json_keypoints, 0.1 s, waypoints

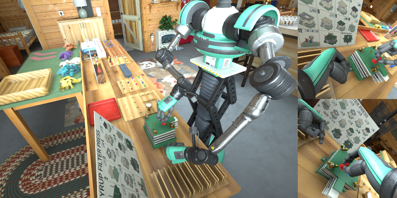R 411 115 123, 10 -5 -99, 99 5 10, 4, tips 14 36 124, 24 53 125, 6 58 126, -10 41 60, -21 40 54. L 451 246 87, -34 -75 -56, -94 30 17, 0, tips 21 -44 80, 17 -47 124, 7 -44 74, -10 -40 66, -22 -38 60. Base. Camera 736 661 719, -33 -74 -58, -90 44 -5
{"right": {"points": [398.5, 121.4, 242.4, 399.1, 114.7, 122.0, 423.0, 116.0, 124.4], "thumb": [14.4, 36.3, 123.8], "index": [23.7, 53.0, 125.2], "middle": [6.4, 57.7, 126.1], "ring": [-9.7, 41.3, 60.0], "little": [-21.2, 40.2, 54.5]}, "left": {"points": [491.4, 336.6, 154.2, 441.2, 249.3, 88.2, 460.0, 243.4, 84.8], "thumb": [21.1, -43.9, 80.3], "index": [17.3, -46.8, 124.2], "middle": [6.7, -43.8, 74.1], "ring": [-9.7, -39.9, 66.4], "little": [-22.1, -38.4, 59.8]}, "base": [0.0, 0.0, 0.000]}

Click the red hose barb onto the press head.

{"right": {"points": [399.8, 121.3, 243.1, 399.9, 114.0, 122.8, 422.7, 115.2, 124.9], "thumb": [14.5, 35.5, 123.9], "index": [24.0, 54.2, 124.9], "middle": [6.5, 58.8, 126.1], "ring": [-9.7, 42.1, 58.8], "little": [-20.9, 41.0, 53.4]}, "left": {"points": [491.2, 336.3, 154.2, 440.5, 249.1, 88.4, 459.3, 243.0, 85.1], "thumb": [22.4, -44.0, 81.0], "index": [17.7, -48.4, 124.1], "middle": [6.7, -43.8, 74.0], "ring": [-10.0, -40.0, 66.7], "little": [-22.3, -38.4, 60.3]}, "base": [0.1, 0.1, 0.000]}
